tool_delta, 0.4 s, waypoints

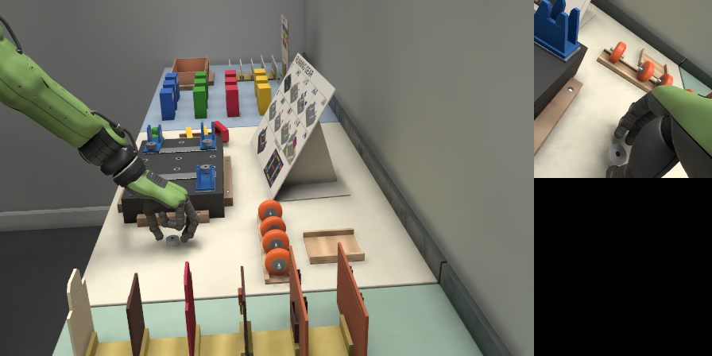R -201 542 1003, 0 100 0, 100 0 -3, 34, tips 15 23 124, 24 71 126, 6 72 125, -10 40 66. Base. Camera 566, -1 39 92, 100 3 0

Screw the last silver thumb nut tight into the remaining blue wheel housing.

R500500508500500502501t500500500i500500500m500499501r500500500 B500500500
